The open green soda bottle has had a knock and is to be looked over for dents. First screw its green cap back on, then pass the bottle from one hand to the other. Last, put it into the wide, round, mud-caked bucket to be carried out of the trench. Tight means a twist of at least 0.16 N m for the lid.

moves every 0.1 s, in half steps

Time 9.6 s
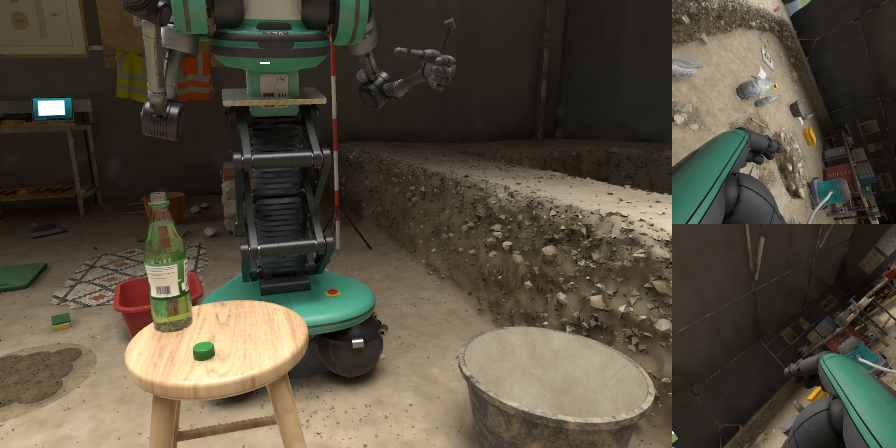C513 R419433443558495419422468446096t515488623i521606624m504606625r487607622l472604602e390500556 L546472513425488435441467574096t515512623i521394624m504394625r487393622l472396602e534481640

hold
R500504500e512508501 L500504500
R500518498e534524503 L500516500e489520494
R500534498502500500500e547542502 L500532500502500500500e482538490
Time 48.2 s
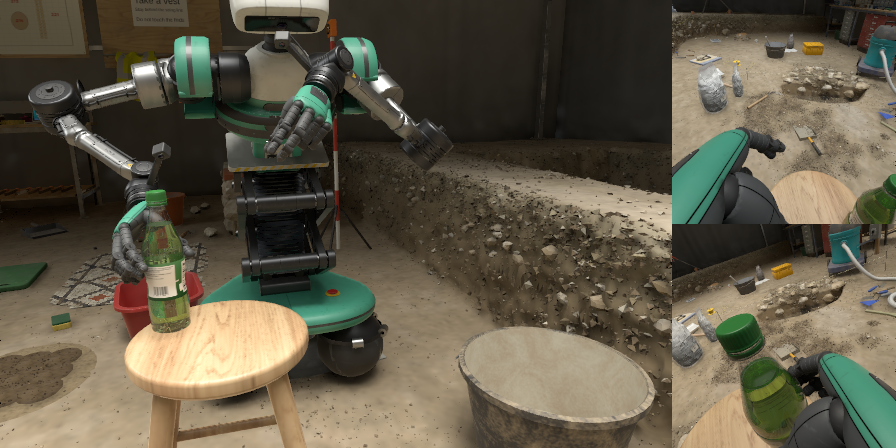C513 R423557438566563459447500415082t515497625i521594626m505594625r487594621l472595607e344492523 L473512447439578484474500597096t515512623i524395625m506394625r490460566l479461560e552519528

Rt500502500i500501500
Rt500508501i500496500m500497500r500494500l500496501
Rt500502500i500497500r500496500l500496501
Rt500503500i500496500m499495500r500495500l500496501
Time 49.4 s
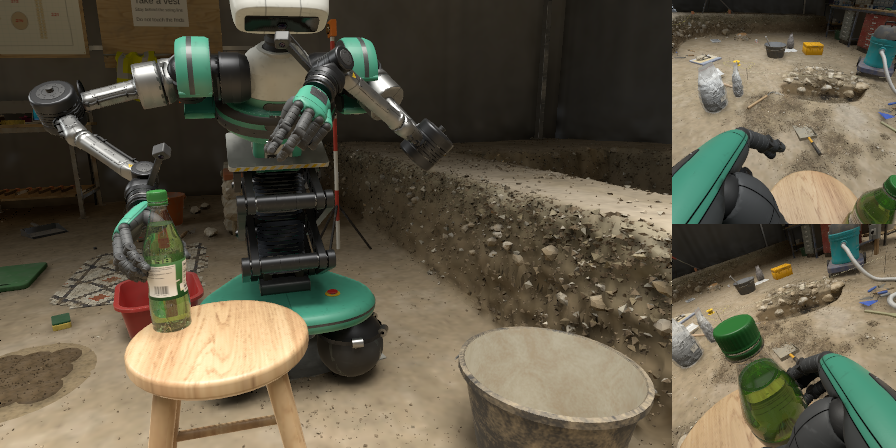C513 R423557438566563459447500415066t515507625i521589626m504586625r487579622l472577609e344492523 L473512447439578484474500597096t515512623i524395625m506394625r490460566l479461560e552519528

Rt500503500r500501500l500495500
Rl500495500
Rt500503500l500495500
Rt500503500l500495500
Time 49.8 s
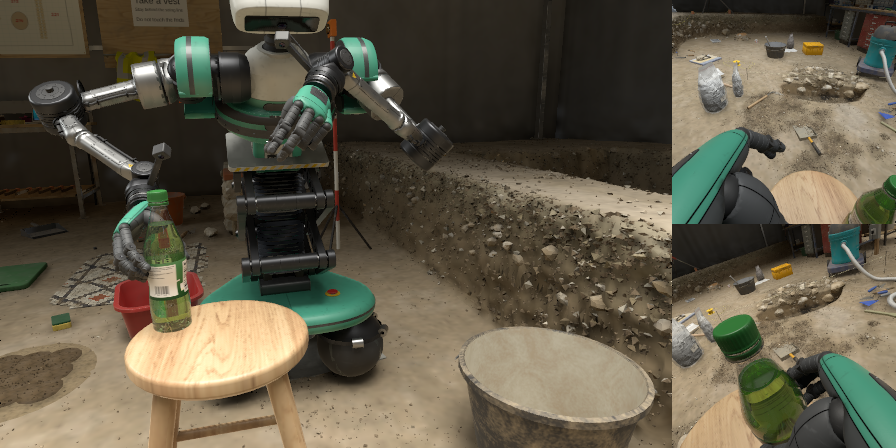C513 R423557438566563459447500415063t515510625i521589626m504586625r487580621l472571609e344492523 L473512447439578484474500597096t515512623i524395625m506394625r490460566l479461560e552519528

Rt500503500l501495500
Rt500503500l501495500
Ri500498500m500498500r500502500l500506501
Rt501517497i500490500m500494499l500517500
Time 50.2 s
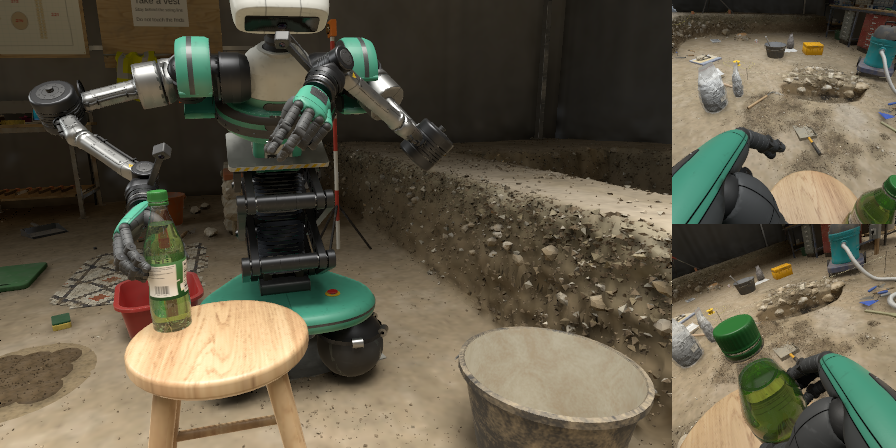C513 R423557438566563459447500415061t515511625i521589625m504586625r487581621l473568610e344492523 L473512447439578484474500597096t515512623i524395625m506394625r490460566l479461560e552519528

Rt502531493i500483499m500491498r500501500
Rt503536490i500482498m500489498r500497500
Rt503533491i500481498
Rt503535490i499477497m501484497r500495500l500497500
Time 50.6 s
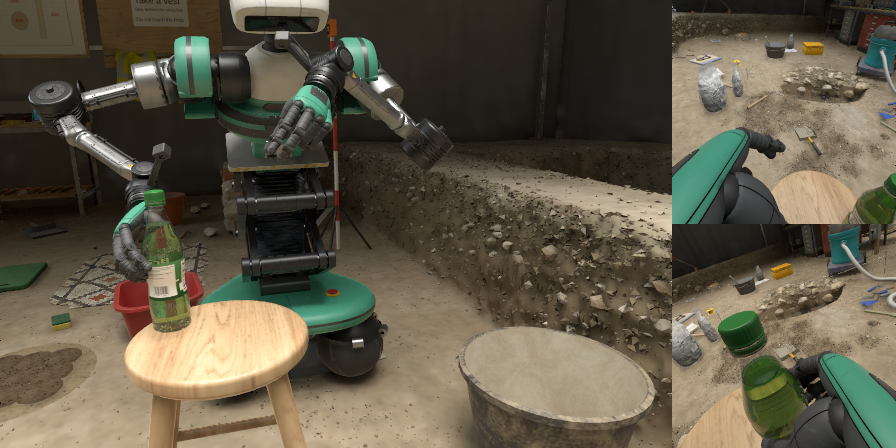C513 R423557438566563459447500415054t515517624i521586625m503585625r487581622l473583609e344492523 L473512447439578484474500597096t515512623i524395625m506394625r490460566l479461560e552519528

hold
Rm501484498r501495499
R500494500 Lt500495502i500504501m500505501
R504480501 L498496500t500489502i500510501m500511501
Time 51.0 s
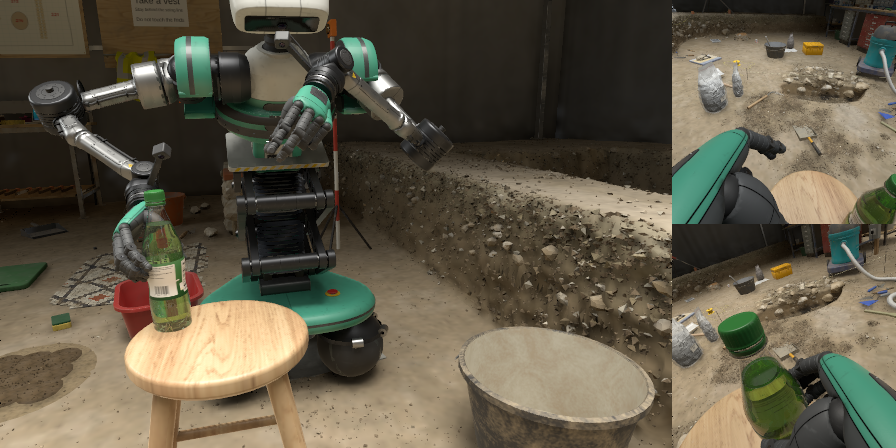C513 R423557438566563459447501415054t515516624i520585625m504584625r487579621l472580609e344492523 L473512447439578484474500597096t515509624i524399626m506397625r490460566l479461560e552519528

R508462502 L494492499t500488501i500511500m500512500
R516448504498498500500 L492490500t500489500i500508499m500511500
R527446506498494500500 L492490500t500491499i500508499m500511499
R546456506500490500500 L490488500t500490500i500510500m500511500
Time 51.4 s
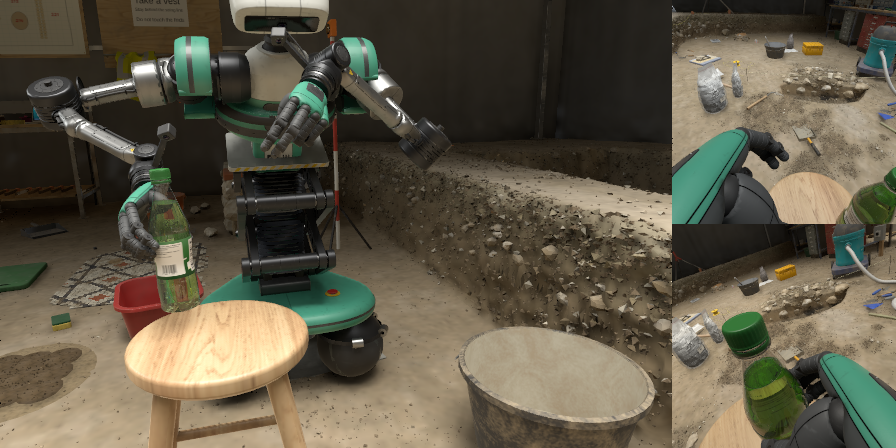C513 R428548439567563460449500414054t515516624i520585625m504584626r488578621l472580609e343489523 L471510446439578484474500597067t515494624i523412625m506413625r490460566l479461560e551518526

R559470510500488500500 L488486499t500494500i500504500m500503500r500500499
R571482512498484500500e520528474 L488486497t501500500m500501500
R575488511498482500500e524530469 L490488498t500501500i500501500m500501500
R575490511500482500500 L492488500t500488499i500508500m500508499r500500499l500500499
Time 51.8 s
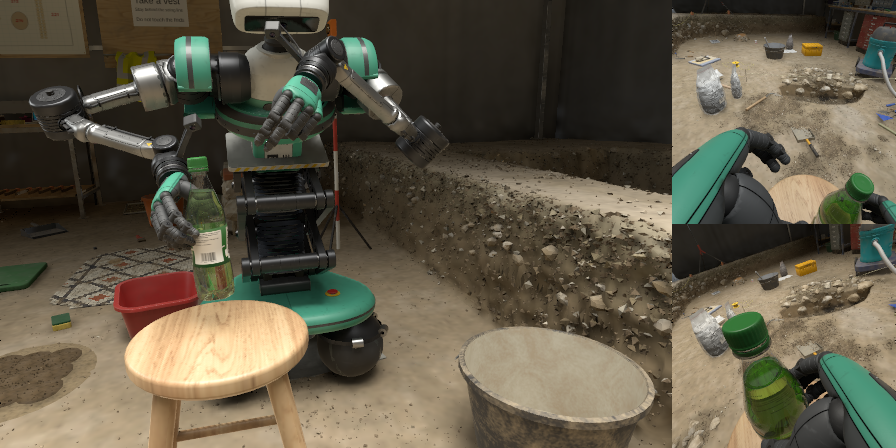C513 R444545441571563469459500409054t515516624i520585625m504584626r488578621l472580610e347495518 L469508446439578484475500597060t515491625i524416625m506416625r490460566l479461560e549517524

R569492512500484500500 L492490500t500497500i500503500m500502500r500500501l501500500
R553490510498488500500 L494490501r500500501l500500501
R537492509498492500500 L496494501l500500501
R518494504
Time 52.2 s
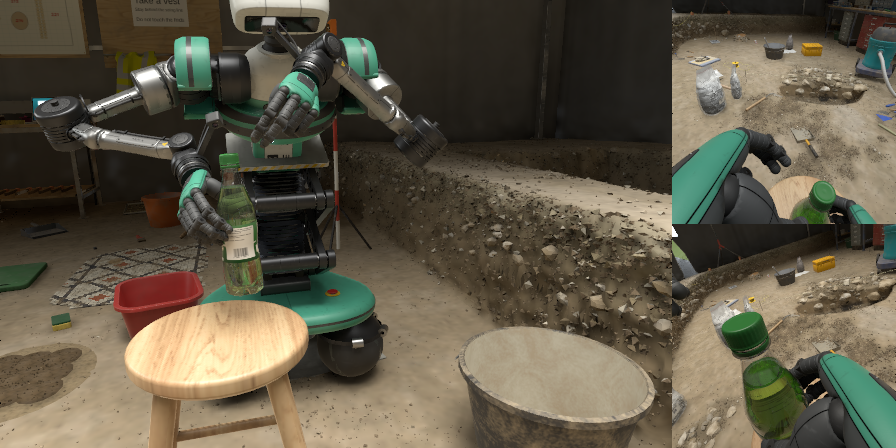C513 R454544443573563474467500406054t515516624i520585625m504584626r488578621l472580610e351500513 L468507445439578484475500597055t515488625i524418625m506418625r490460566l479461560e548516523

R504496501500498498500
R498496502
hold
hold
